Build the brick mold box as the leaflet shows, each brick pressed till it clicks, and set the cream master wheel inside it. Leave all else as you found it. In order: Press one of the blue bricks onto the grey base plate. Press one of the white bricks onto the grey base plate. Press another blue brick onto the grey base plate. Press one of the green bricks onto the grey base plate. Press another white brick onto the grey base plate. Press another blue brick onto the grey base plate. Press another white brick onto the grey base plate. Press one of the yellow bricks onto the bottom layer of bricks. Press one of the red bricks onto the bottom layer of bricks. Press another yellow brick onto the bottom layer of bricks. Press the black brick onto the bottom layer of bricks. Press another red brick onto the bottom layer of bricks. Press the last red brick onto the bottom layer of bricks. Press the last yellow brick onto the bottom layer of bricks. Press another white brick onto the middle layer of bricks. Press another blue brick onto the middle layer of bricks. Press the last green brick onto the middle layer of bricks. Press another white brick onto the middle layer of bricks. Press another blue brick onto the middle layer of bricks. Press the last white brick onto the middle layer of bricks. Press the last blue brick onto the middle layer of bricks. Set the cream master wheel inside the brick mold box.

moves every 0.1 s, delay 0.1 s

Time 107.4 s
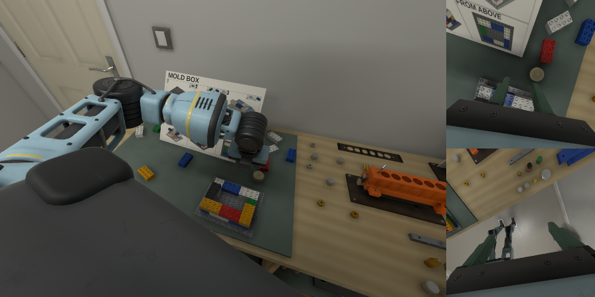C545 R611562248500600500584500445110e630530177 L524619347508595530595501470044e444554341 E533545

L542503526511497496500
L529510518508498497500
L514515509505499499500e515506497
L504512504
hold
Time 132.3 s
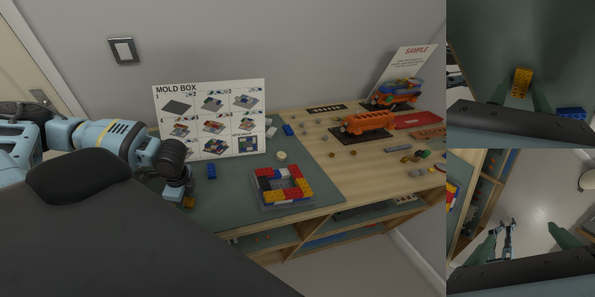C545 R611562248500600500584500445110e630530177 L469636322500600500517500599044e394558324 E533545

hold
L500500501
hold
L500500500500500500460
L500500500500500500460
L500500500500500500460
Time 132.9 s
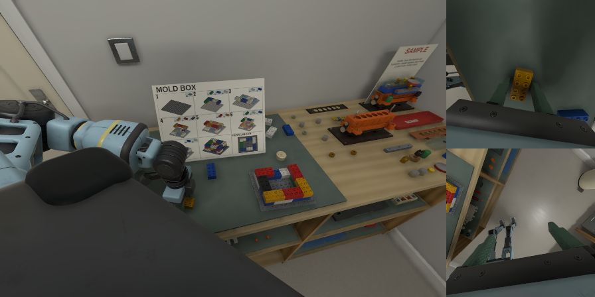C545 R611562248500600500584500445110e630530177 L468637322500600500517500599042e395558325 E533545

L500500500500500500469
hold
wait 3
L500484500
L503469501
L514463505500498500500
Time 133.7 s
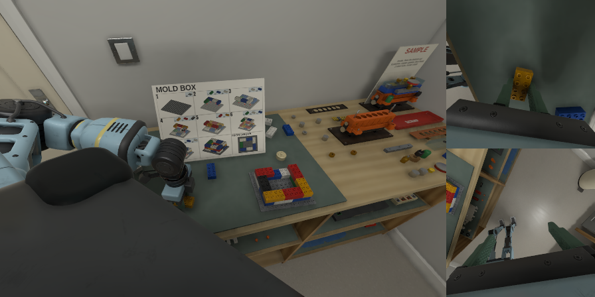C545 R611562248500600500584500445110e630530177 L469632322500600500517500599030e394557325 E533545

L526467508500497501500
L539478513500496501500
L547491517500495500500
L550498518500494500500e549505522
L550499517500494500500e550503519
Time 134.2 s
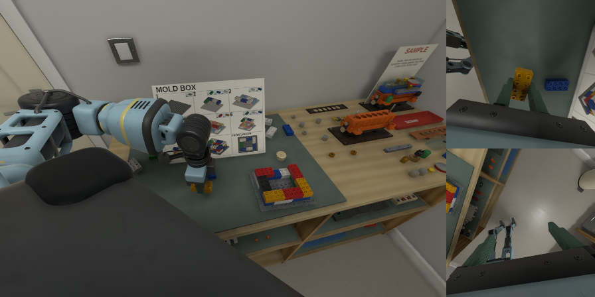C545 R611562248500600499584500445110e630530177 L487621328500600500510500600030e407557333 E533545

L551499517500494500500
L551500517500495499500
L551498518501495499500
L550499517501494500500
L550499517501494500500
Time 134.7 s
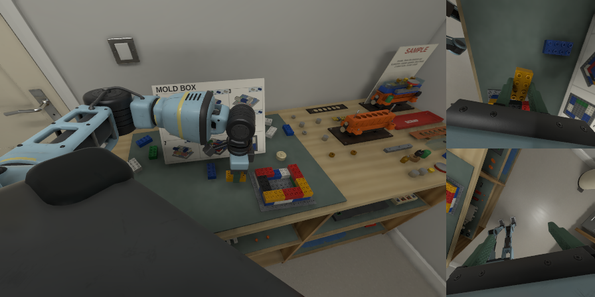C545 R611562248500600500584500445110e630530177 L514620337499600499499501600030e434559340 E533545

L551499518501494499500
L551499518501495499500e551497495
L551499518501495499500e552496492
L551499518501494499500e553497488
L548501517500494500500
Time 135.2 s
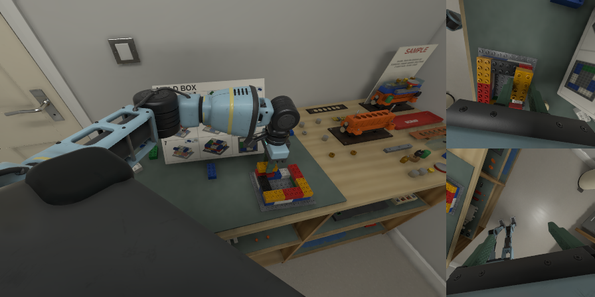C545 R611562248500600500584500445110e630530177 L541620346500600500488500599030e462559339 E533545

L535505513
L521510508501498500500
L508509504
hold
hold
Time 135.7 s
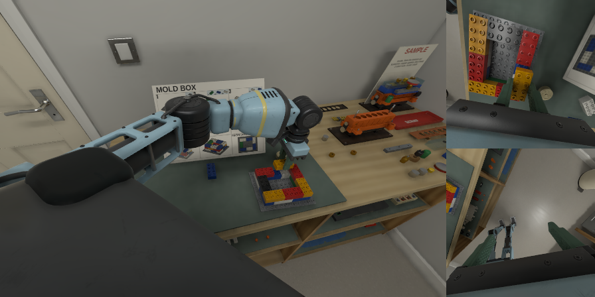C545 R611562248500600500584500445110e630530177 L555623351499600500483500599030e481560331 E533545

hold
L499506498499501499500
L499510496499502498500
L499508497
hold
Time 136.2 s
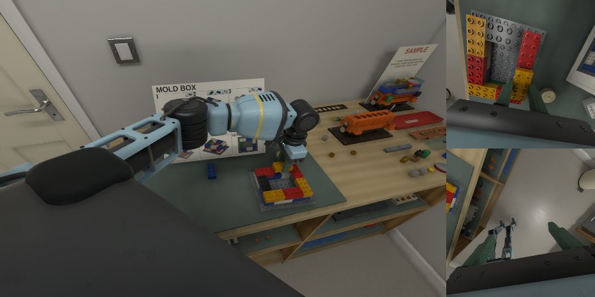C545 R611562248500600500584500445110e630530177 L554626350501600499485501599030e480561332 E533545

hold
hold
L500503500
L499505500500500501500
L499508500
L500509500
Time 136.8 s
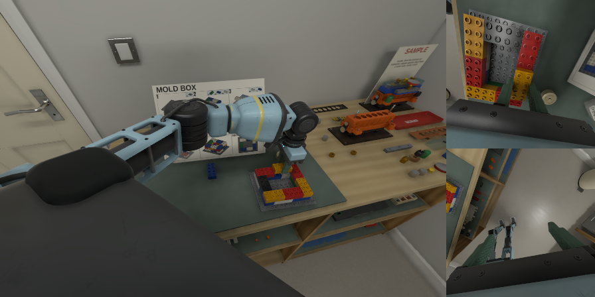C545 R611562248500600500584500445110e630530177 L554627350500600499485501599030e480562332 E533545

L500507500
hold
hold
L500501500
L501504500
L501507500
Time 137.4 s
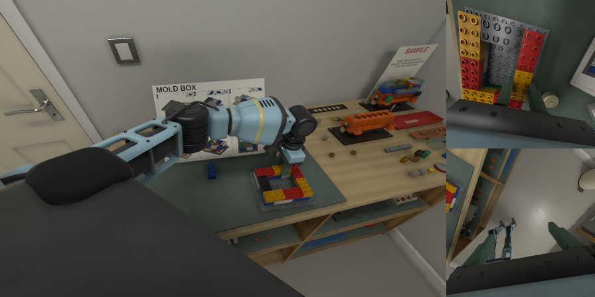C545 R611562248500600500584500445110e630530177 L554630350500600499485501599030e480564331 E533545

L500509500
L500514500
L500518500
L500518500
L500516500
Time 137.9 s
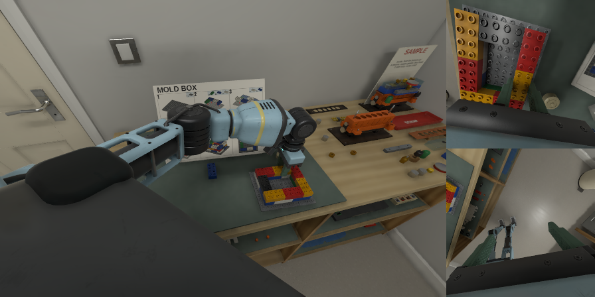C545 R611562248500600500584500445110e630531178 L555631350500600499485501599030e481565331 E533545

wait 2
L500508500
L500502500500500500511
L500501500
L500500500
hold
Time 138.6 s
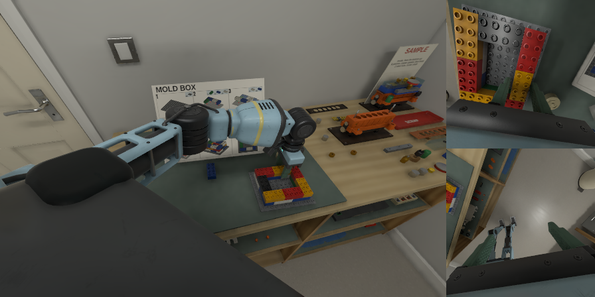C545 R611562248500600499584500445110e630530177 L554631349500600499485501599041e480565331 E533545

hold
hold
hold
hold
L499485499
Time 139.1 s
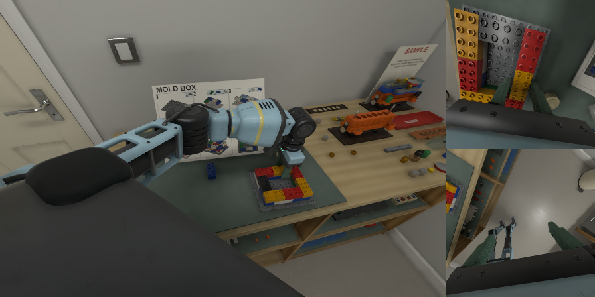C545 R611562248500600500584500445110e630530177 L554631350501600499485501599041e480565331 E533545

L496472500500501500500e494483507
L481472502500504500500e479483513
L465484503499507501500e463491517
L453494505499509501500e452497517
L448499505500510500500
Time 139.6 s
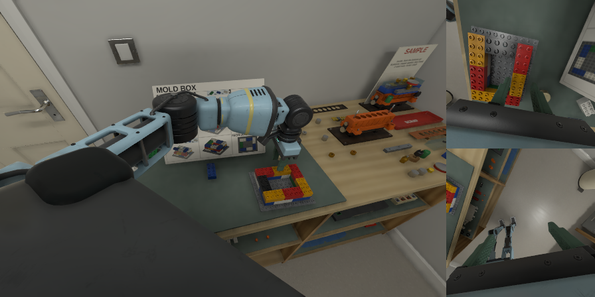C545 R611562248500600500584500445110e630531177 L549622350500600500489500599041e471559336 E533545

L447501505500510500500
L447503504499510500500
L447503504499510501500
L447502505500510501500
L447503505500511500500e451494496
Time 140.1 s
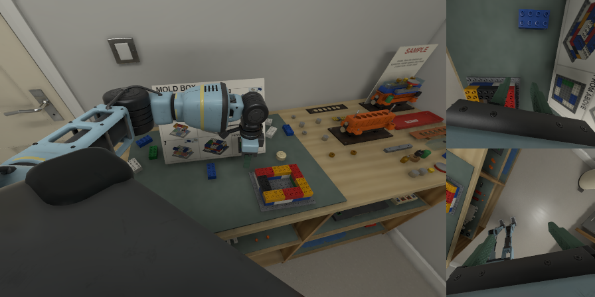C545 R611562248500600500584500445110e630530177 L521621353501600500507500600041e442559341 E533545

L447502505499511500500
L447502504499510500500
L447503504499510501500
L447502505500510501500
L448502505500510500503
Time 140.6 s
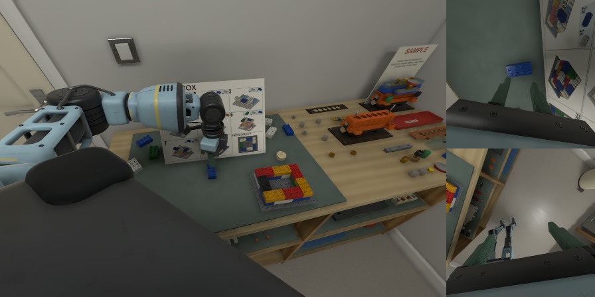C545 R611562248500600500584500445110e630530177 L490622356500600499528500596041e416557336 E533545

L447503505500510500500
L447502505500510500500
L447502505500510500500
L448502504500510500500
L447502505500510501500
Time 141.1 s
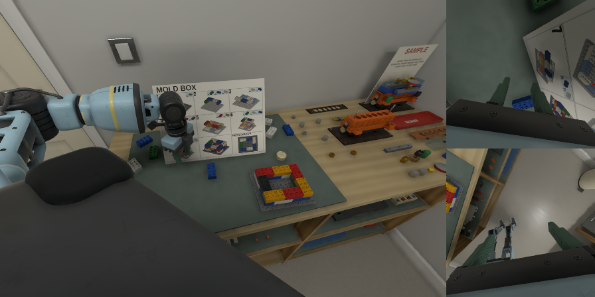C545 R611562248500600500584500445110e630530177 L462623359500600500546500589044e394553325 E533545

L447502505500511501500
L447502505499511500500
L447502505500510500500
L447502505500510500500
L450502505500510500500
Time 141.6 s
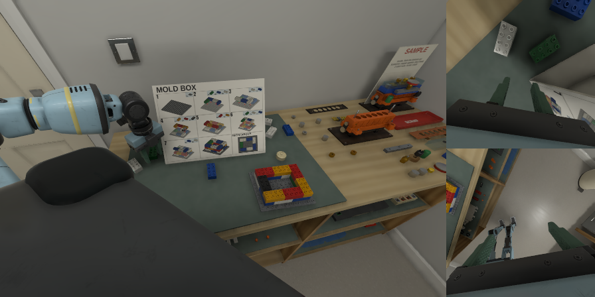C545 R611562248500600500584500445110e630530177 L433624362500600500562500578044e379548311 E533545

L458502504500508500500
L469501503500506500500
L482500502
hold
hold
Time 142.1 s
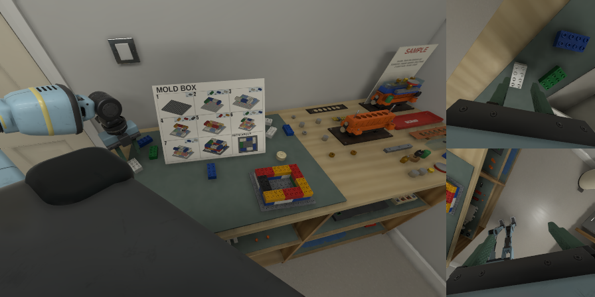C545 R611562248500600500584500445110e630530177 L414625364500600500572500570044e373544303 E533545

hold
hold
L500512497500501500500
L500523494
L500526495
L500522499
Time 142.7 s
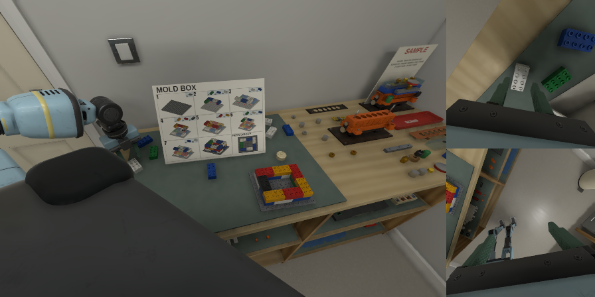C545 R611562248500600500584500445110e630530177 L413630363500600500572500569044e373545304 E533545

L500516500
L500510500
hold
hold
L500500500
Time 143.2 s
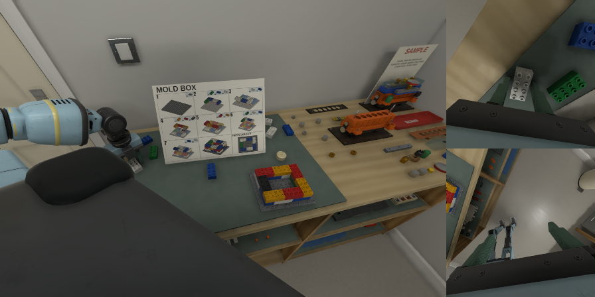C545 R611562248500600500584500445110e630530177 L413637362500600500572500569044e375546306 E533545

L500500500500500500460
L500500500500500501460
L500500500500500500460
L500500500500500500469
hold
hold
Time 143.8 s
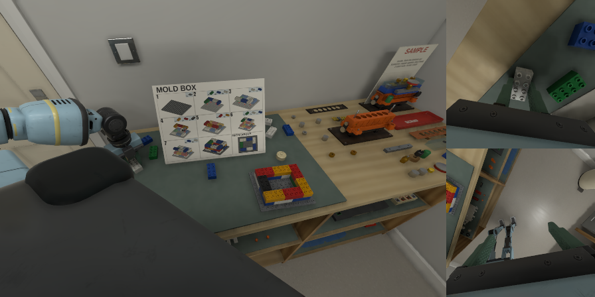C545 R611562248500600500584500445110e630530177 L413637362500600500572500569030e375546306 E533545

hold
hold
L501484500
L504467499
L516461496500497500500
L530466493499494500500
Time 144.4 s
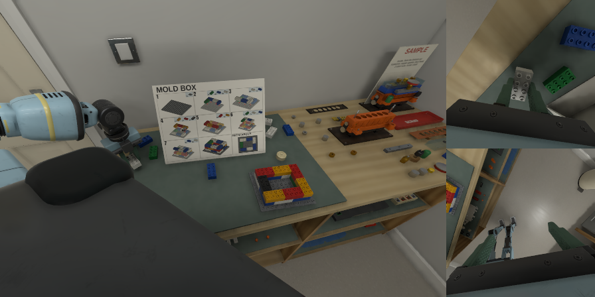C545 R611562248500600500584500445110e630530177 L415628362499600501572500570030e373545304 E533545

L543479491499492500500
L552491489500491500500
L555498488500491500500
L555498488500490500500
L555498488500490500500
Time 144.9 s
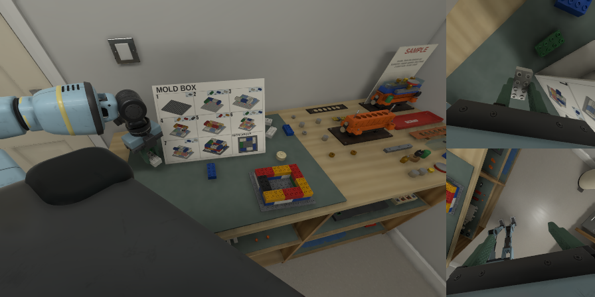C545 R611562248500600499584500445110e630530177 L440620356499600500560500580030e378547310 E533545

L555498488500490500500
L554498489500490499500e532511528
L554498488500490499500
L555498488500490500500
L555499488500490500500
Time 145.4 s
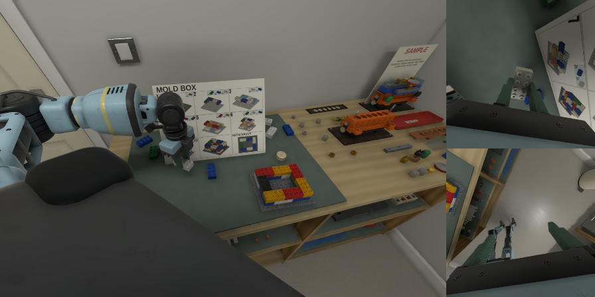C545 R611562248500600500584500445110e630530177 L469619350500600500544500590030e394554325 E533545

L555498489500490500500
L555498488500491499500
L555498488500491499500e549507518
L555498488501490500500
L554497488501490500500
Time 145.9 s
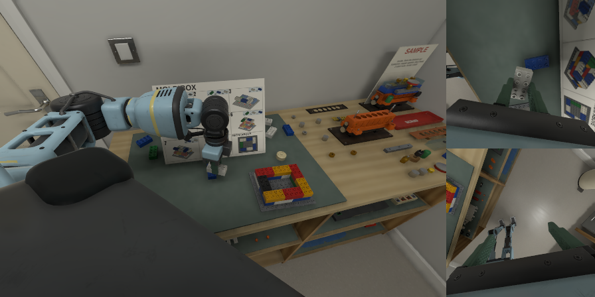C545 R611562248500600499584500445110e630530177 L499618343500600500528500596030e419560337 E533545

L554498488500490500500
L554498488500490500500
L555498488500490499500
L555498488501490499500e554500496
L555498488501490499500e554498493
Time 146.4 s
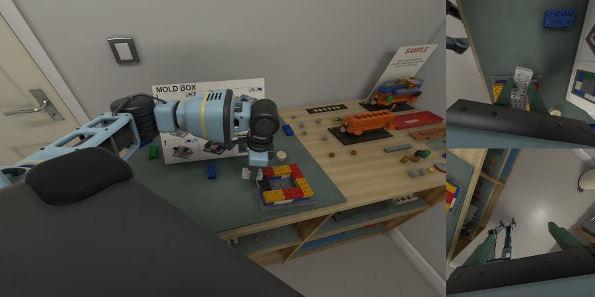C545 R611562248500600500584500445110e630530177 L528617336500600499509501600030e448564340 E533545

L555497488500491499500e554498489
L554499488500491500500e554499485
L555497489501490499500e554497481
L552499489501491499500e551497478
L539504491500493499500e538499480
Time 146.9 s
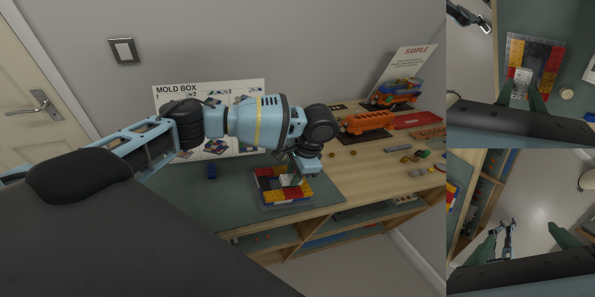C545 R611562248500600499584500445110e630530177 L557616329500600500491500600030e477563333 E533545

L523509495500496499500e523502487
L510508499
hold
L500499501500500500500
hold
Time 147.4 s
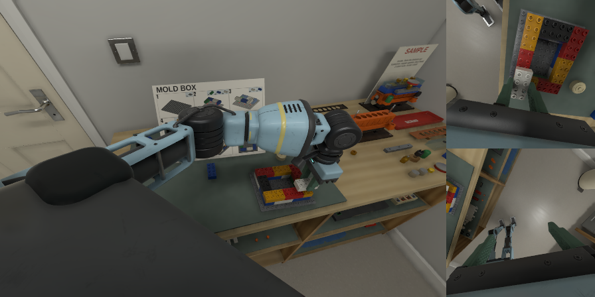C545 R611562248500600500584500445110e630530177 L566619327501600500486500599030e489563326 E533545

hold
L499504499
L499508499499499500500
L499512500
L500512500
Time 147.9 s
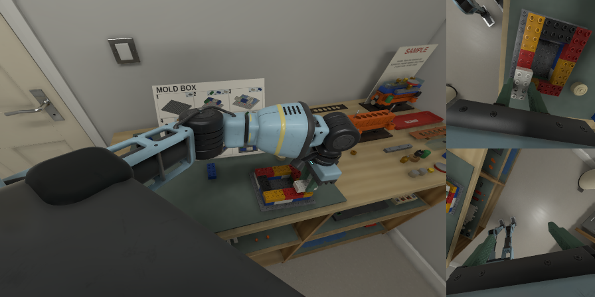C545 R611562248500600500584500445110e630530177 L566621327501600499485501599030e488564326 E533545

L500508500
L501503500
hold
hold
L499500500500500501500
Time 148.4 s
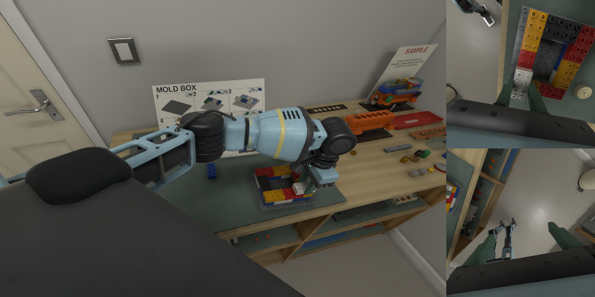C545 R611562248500600500584500445110e630530177 L566624327501600499485501599030e489566325 E533545

hold
L500502500
L500504500
L500507500
L500509500
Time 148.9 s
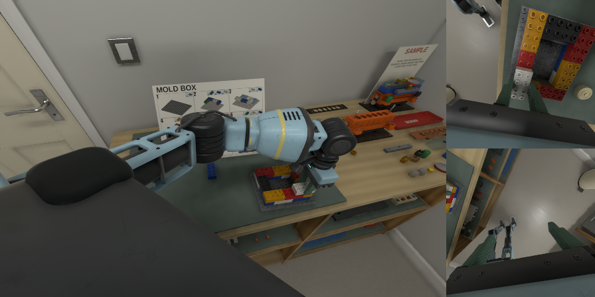C545 R611562248500600500584500445110e630530177 L566625327500600499485501599030e489566325 E533545

L500514500
L500518500
L500518500
hold
hold
L500508500
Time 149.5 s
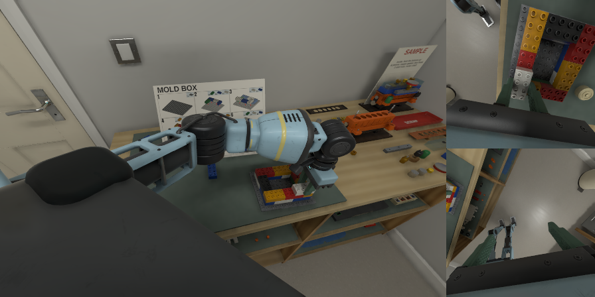C545 R611562248500600500584500445110e631531178 L567626328500600499485501599030e490567325 E533545

L499502500499500500511
L500501500
L500498500
hold
hold
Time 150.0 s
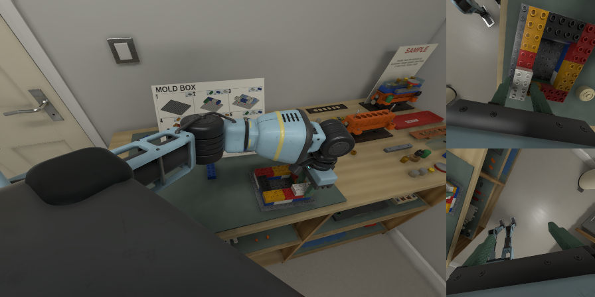C545 R611562248500600500584500445110e630530177 L566626327500600498485502599041e489567325 E533545

hold
hold
hold
L499484500
L495470501500499500500
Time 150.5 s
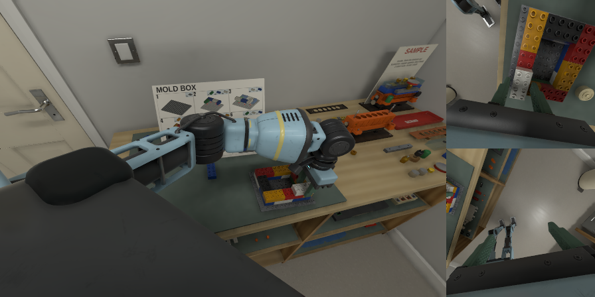C545 R611562248500600500584500445110e630530177 L566625327500600498485502599041e489567325 E533545

L479473507500497500500e479487516
L460487513500495501500e461495522
L449495517500493501500e451501523
L446499518500493500500e447503520
L446501518500493500500e446503516
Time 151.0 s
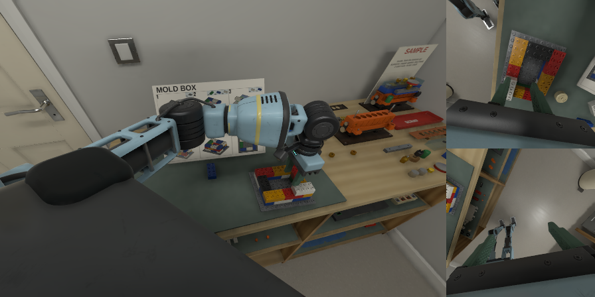C545 R611562248500600500584500445110e630530177 L552615332500600499478501598041e474563334 E533545

L446501518500493500500e446501512
L446501517500493501500
L446500518499492501500
L447500517499492500500
L446501517500493500500
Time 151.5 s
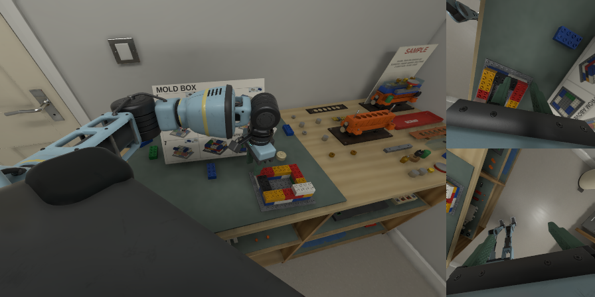C545 R611562248500600500584500445110e630530177 L523615342500600499465501594041e445563340 E533545

L446501518500493501500
L446500518500493501500
L447500518500493500500e452490489
L447501518500493500503e454489487
L446500518500493500500e457490484
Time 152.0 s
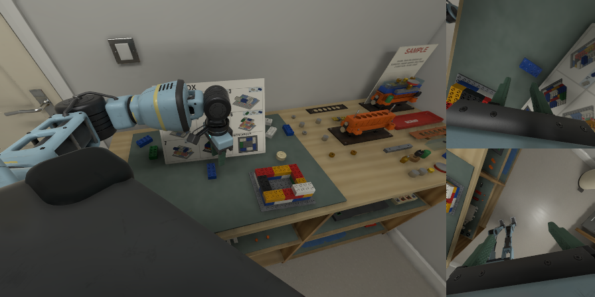C545 R611562248500600500584500445110e630530177 L497615351500600500454500589041e418561336 E533545

L446500517500492501500e460490482
L447500518500492500500
L447501518500493500500
L446500518500493500500
L446500518500493501500
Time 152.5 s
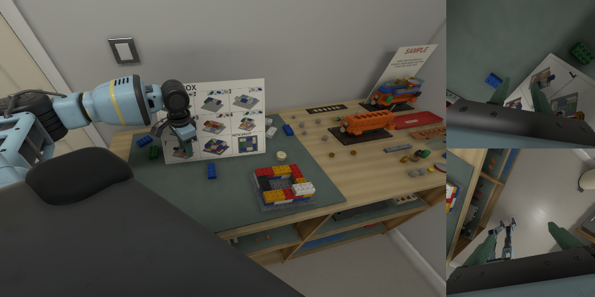C545 R611562248500600500584500445110e630530177 L465615362500600500441500581044e396555326 E533545

L446500518500493501500
L446501518500493500500
L449501521500493500500
L450503524500494500500
L455506531500495500500
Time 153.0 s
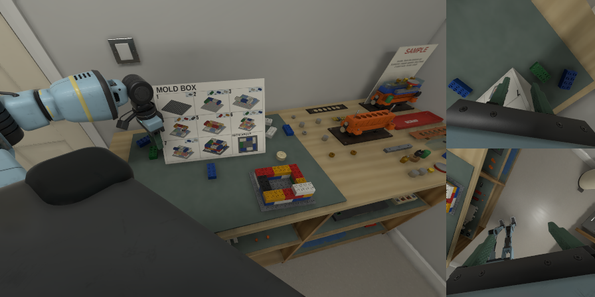C545 R611562248500600500584500445110e630530177 L436616372500600500431500573044e384550317 E533545

L460509537
L465512543501498501500
L470513544501499501500
L479514534e522509519
L487514523
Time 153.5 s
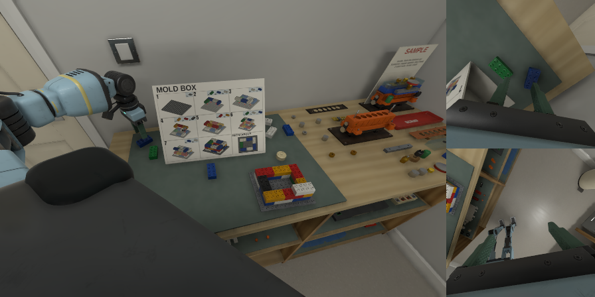C545 R611562248500600500584500445110e630530177 L415620392500600500427500569044e388554321 E533545

L495509511
hold
hold
L500500500
L500502501
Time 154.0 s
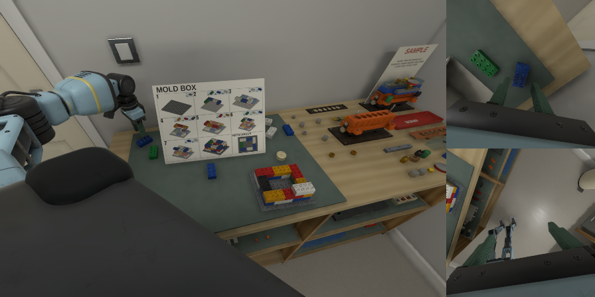C545 R611562248500600500584500445110e630530177 L412624398499600500427500569044e393555324 E533545

L500513501
L501524501500500499500
L501526500
L501522500
L500515500
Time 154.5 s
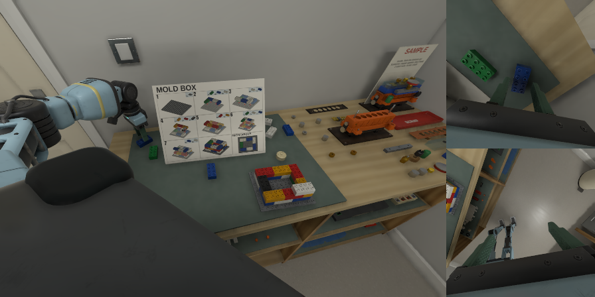C545 R611562248500600500584500445110e630530177 L412632398500600500427500569044e395558325 E533545

L500510500
L500505500
L500502500
hold
L500500500500500500460
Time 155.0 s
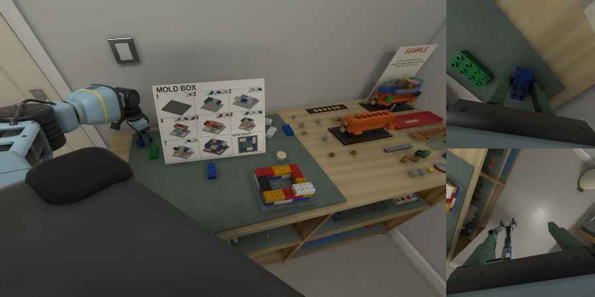C545 R611562248500600500584500445110e630530177 L412637398500600500427500569044e396560326 E533545

L500500500500500500460
L500500500500500500460
L500500500500500500469
hold
hold
L500483500
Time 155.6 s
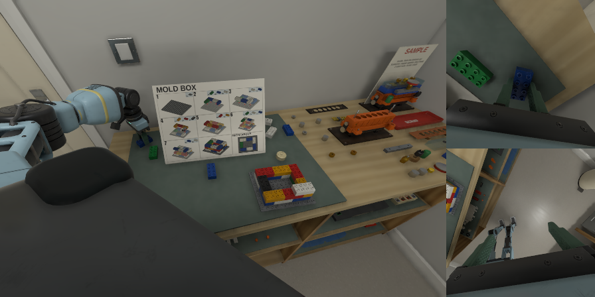C545 R611562248500600500584500445110e630530177 L412637398500600500427500569030e396560326 E533545

L500466498
L502456489500502500500
L505457476500503500500
L509468463500504500500
L513482452499506500500
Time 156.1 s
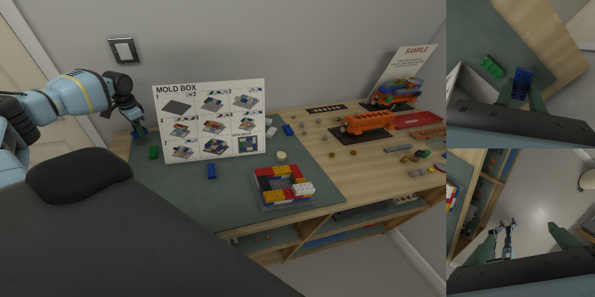C545 R611562248500600500584500445110e630530177 L413621394500600501429499570030e388553321 E533545

L521492450499507500500
L530495454499507499500
L541498463499507499500
L548500471499507500500
L553501477499507500500
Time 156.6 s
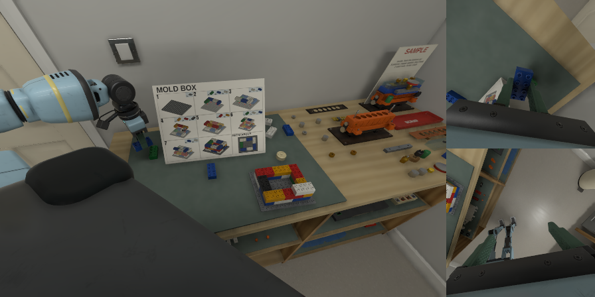C545 R611562248500600500584500445110e630530177 L429615369500600501439499579030e378547310 E533545

L553501481499506500500
L553501482499506500500e520510521
L553500482500507500500
L553499482500507500500
L554500481500506500500
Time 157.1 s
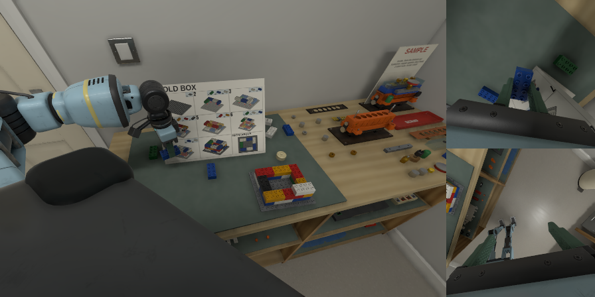C545 R611562248500600499584500445110e630530177 L454615359500600500448500585030e388552320 E533545

L553500482500506499500
L553500482500507499500
L553500481500507500500
L552500482500506500500e545509520
L553500482500506500500e547507518
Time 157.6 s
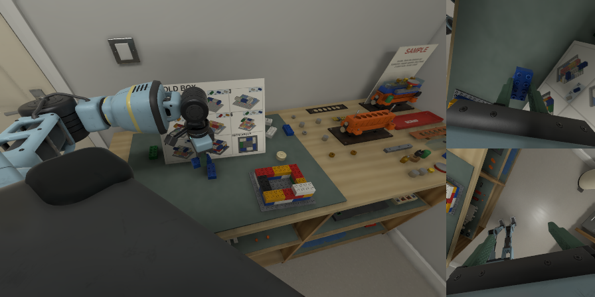C545 R611562248500600500584500445110e630530177 L485615348500600500460500591030e407560332 E533545

L553500482500506500500e549508515
L553501482500506500500e551508511
L553500482500507499500e552506508
L553499482500507499500
L552501481500506500500
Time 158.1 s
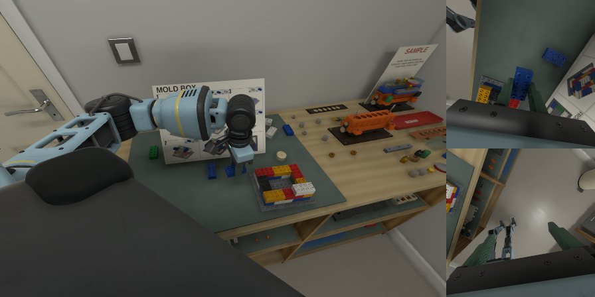C545 R611562248500600500584500445110e630530177 L514615338500600500471500596030e434563339 E533545

L553500481501506500500
L553500482501507500500
L553499482500507499500
L550501483500506499500e549497488
L537507487500504500500
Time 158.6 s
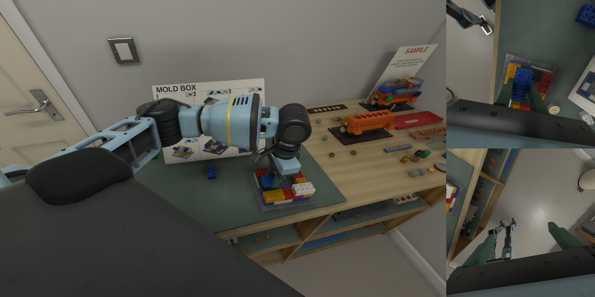C545 R611562248500600500584500445110e630530177 L542615327500600500482500598030e463565337 E533545

L521511493500502500500
L509510497500501499500
hold
hold
hold
